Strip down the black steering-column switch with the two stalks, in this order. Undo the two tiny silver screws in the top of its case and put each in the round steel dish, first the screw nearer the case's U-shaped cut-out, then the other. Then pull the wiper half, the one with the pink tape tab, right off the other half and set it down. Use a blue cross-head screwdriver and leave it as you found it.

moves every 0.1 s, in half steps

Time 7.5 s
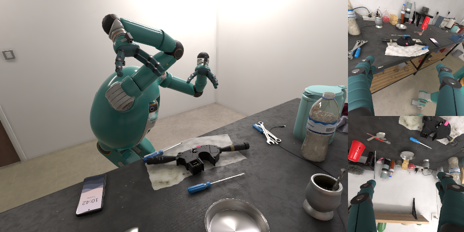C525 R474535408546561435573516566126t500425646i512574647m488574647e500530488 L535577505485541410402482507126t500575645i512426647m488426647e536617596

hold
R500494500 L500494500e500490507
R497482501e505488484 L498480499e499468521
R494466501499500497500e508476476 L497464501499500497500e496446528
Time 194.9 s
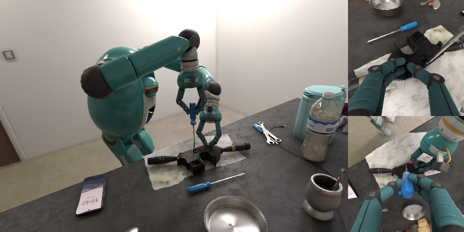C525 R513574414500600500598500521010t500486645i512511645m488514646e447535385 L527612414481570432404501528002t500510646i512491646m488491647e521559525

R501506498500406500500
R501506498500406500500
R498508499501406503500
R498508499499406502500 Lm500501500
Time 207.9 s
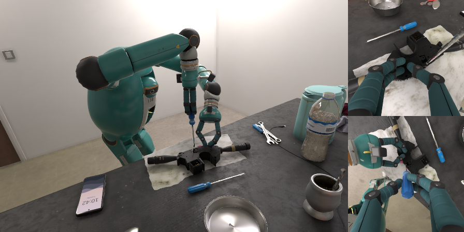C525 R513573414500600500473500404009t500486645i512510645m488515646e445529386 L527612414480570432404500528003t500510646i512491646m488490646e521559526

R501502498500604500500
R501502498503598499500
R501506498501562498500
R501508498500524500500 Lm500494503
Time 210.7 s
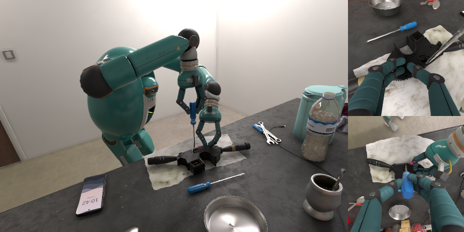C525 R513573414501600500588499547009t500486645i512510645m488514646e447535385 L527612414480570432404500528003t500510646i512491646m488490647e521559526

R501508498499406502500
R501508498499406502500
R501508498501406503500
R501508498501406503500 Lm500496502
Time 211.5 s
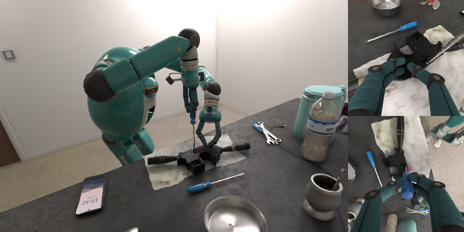C525 R513573414500600500472500596009t500486645i512510645m488515646e448538385 L527612414480570432404500528002t500510646i512491646m488491646e521559526

R499508497500406500500
R499508497499406502500
R500508500499406502500
R501508498499408502500
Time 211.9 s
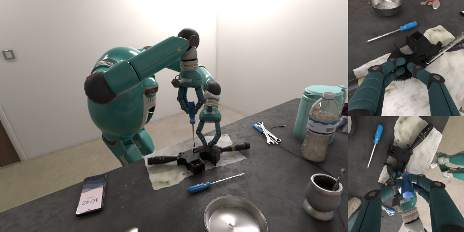C525 R513573414501600500418501557009t500486645i512510645m488515646e448539385 L527612414480570432404500528002t500510646i512491646m488491646e521559526

R501508498499406502500 L500512500
R501508498501406503500
R501508498501406503500 Lm500496503
R501508498500406500500
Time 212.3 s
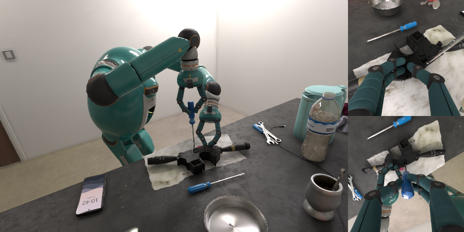C525 R513573414500600500400500493009t500486645i512510645m488515646e449541385 L527612414480570432404500528002t500510646i512491646m488491647e521559526

R501506498500430500500
R501508498499466502500 Lm500495502
hold
hold
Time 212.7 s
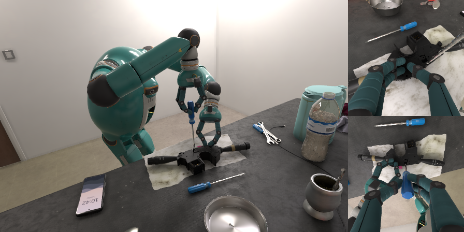C525 R513573414500600500404500471009t500486645i512510645m488515646e450542385 L527612414480570432404500528002t500510646i512491646m488491647e521559526

Lm500495502
R501504498e496492500
R501502498500504500500e491482499 Lm500495502
R502500497500542500500e488466500
R501502498500580500500
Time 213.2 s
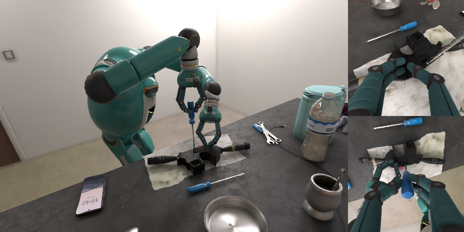C525 R513573414500600500401500484009t500486645i512510645m488515646e448538385 L527612414480570432404500528002t500510646i512491646m488491646e521559526

R501502498501598498500e493484500
R501502498501604498500
R499502497502606501500 Lm500494503
R501502498502604501500 L499514502
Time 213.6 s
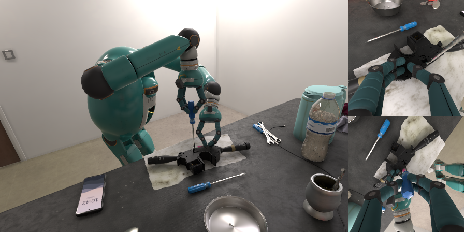C525 R513573414500600500417500556009t500486645i512510645m488515646e447535385 L527612414480570432404500528002t500510646i512491646m488491647e521559526

R501502498500604500500e497490501
R501502498500604500500
R501502498500604500500
R501502498500604500500
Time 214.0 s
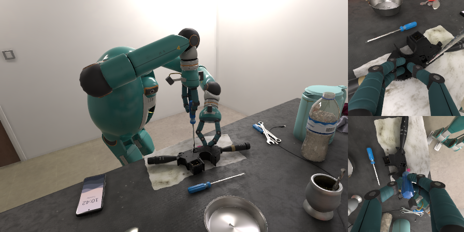C525 R513573414500600500481500598009t500486645i512510645m488515646e447534385 L527612414480570432404500528002t500510646i512491646m488491647e521559526

R501502498500604500500 L500512500
R501502498500606500500e499490502 Lm500494502
R501502498500604500500
R501502498500604500500
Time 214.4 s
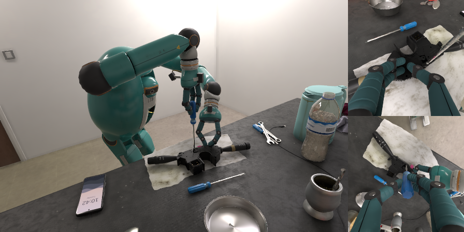C525 R513573414500600500555500583009t500486645i512510645m488515646e446532385 L527612414480570432404500528002t500510646i512491646m488491646e521559526

R501502498502604501500
R501502498502604501500
R501502498500606500500
R501502498500604500500e497492501
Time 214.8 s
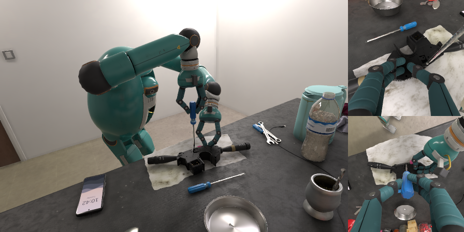C525 R513573414500600500598500520009t500486645i512510645m488515646e446532385 L527612414480570432404500528003t500510646i512491646m488490646e521559526

R500502500500604500500 Lm500495503
R500502500500604500500
R501502498501604498500
R501502498501604498500
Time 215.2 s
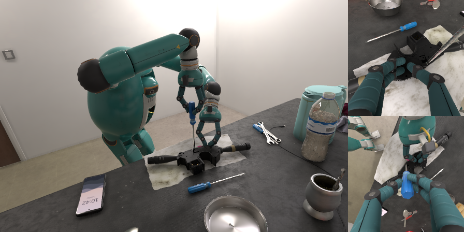C525 R513573414500600500584500446009t500486645i512510645m488515646e445531386 L527612414480570432404500528003t500510646i512491646m488490647e521559526

R501502498502606501500e499490502
R501502498502606501500
R501502498500604500500 Lm500496502
R500500500500604500500
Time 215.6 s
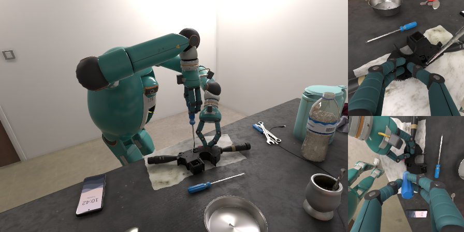C525 R513573414500600500530500405009t500486645i512510645m488515646e445529386 L527612414480570432404500528003t500510646i512491646m488490647e521558526

R501502498500604500500
R501502498501604498500
R501502498501604498500
R501502498502598501500e499490502
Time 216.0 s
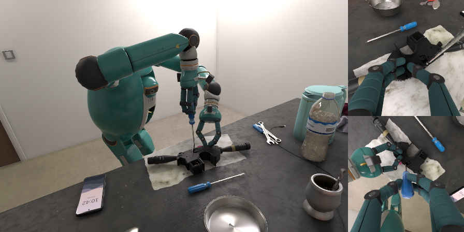C525 R513573414500600500447500415009t500486645i512510645m488515646e445529386 L527612414480570432404500528002t500510646i512491646m488491647e521559526

R503504499502562501500
R501508498500524500500
hold
hold
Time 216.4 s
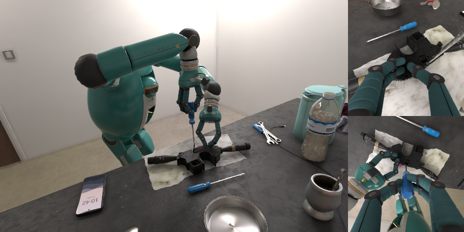C525 R513573414500600500425500434009t500486645i512510645m488515646e445527386 L527612414480570432404500528003t500510646i512491646m488490647e521559526

hold
R501508498500492500500
R501506498500460500500
R501508498499428502500
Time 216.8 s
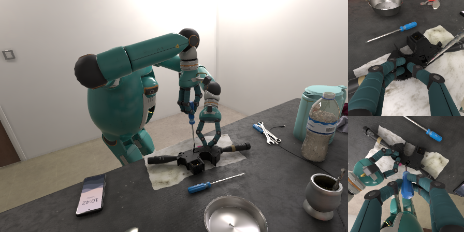C525 R513573414500600500439500421009t500486645i512510645m488515646e444528386 L527612414480570432404500528003t500510646i512491646m488490647e521559526

R501508498499412502500 Lm500496501
R501508498500408500500
R501508498500406500500 Lm500497501
R500506500499406502500
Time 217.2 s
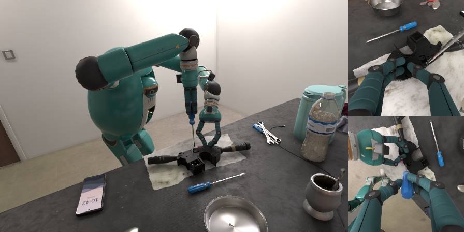C525 R513573414500600500501500400009t500486645i512510645m488515646e445529386 L527612414480570432404500528003t500510646i512491646m488490646e521559526

R500506500499406502500
R501508498500406500500 Lm500497502
R501508498502408501500
R501506498499406502500
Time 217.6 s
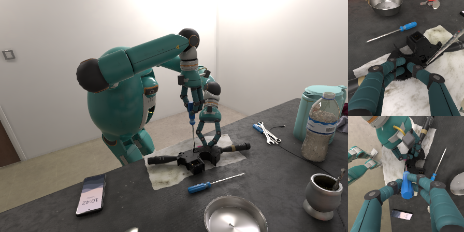C525 R513573414500600500563500423009t500486645i512510645m488515646e445530386 L527612414480570432404500528003t500510646i512491646m488490646e521559526

R503506499499406502500
R502508501500406500500 Lm500498502
R500508500502406501500 L499514502
R499506497499406502500
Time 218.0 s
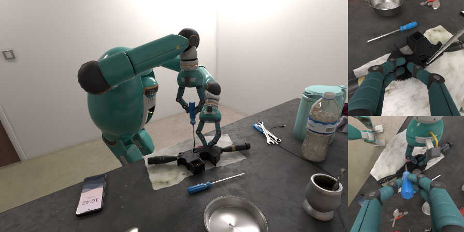C525 R513573414500600500598500480009t500486645i512510645m488515646e446532385 L527612414480570432404500528003t500510646i512491646m488490647e521559526

R501508498499406502500
R500508500501406503500
R500508500501406503500
R501508498500406500500
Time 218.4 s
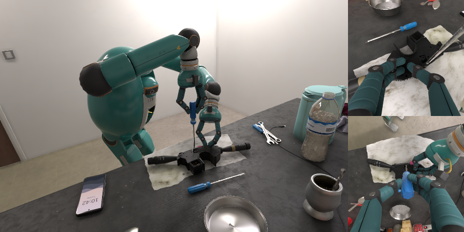C525 R513573414500600500589500546009t500486645i512510645m488515646e446533385 L527612414480570431404500528003t500510646i512491646m488490647e521559526

R501506498500406500500
R501508498499408502500
R501508498499406502500
R501508498501406503500 L499512502
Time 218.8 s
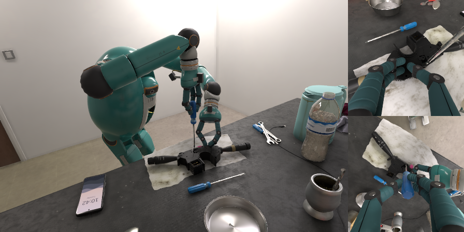C525 R513573414501600500541500591009t500486645i512510645m488515646e447535385 L527612414480570431404500528003t500510646i512491646m488490647e521559526

R501508498501406503500
R501508498499406502500 L500514500
R498508499499406502500
R498506499499406502500 L499512502
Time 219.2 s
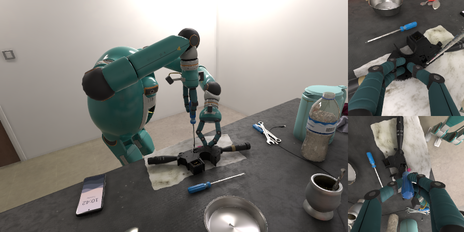C525 R513573414500600500474500597009t500486645i512510645m488515646e447537385 L527612414480570432404500528002t500510646i512491646m488491647e521559526

R501508498500408500500
R501508498500406500500
R501508498499406502500
R501508498499406502500
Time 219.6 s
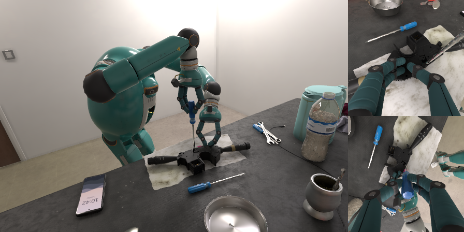C525 R513573414501600500419501559009t500486645i512510645m488515646e448538385 L527612414480570432404500528002t500510646i512491646m488491647e521559526

R501508498501406503500 Lm500497501
R501508498499406502500
R501508498499406502500
R500508500499406502500
